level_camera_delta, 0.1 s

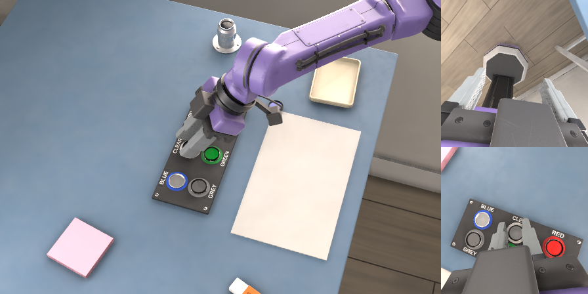R -65 1048 696, -57 81 -12, -21 0 98, 26. L 360 905 366, 0 100 0, -36 0 93, 94. Camera 1077, -1 84 55, 100 1 0

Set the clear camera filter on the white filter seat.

R500502501501534499496 L500500500
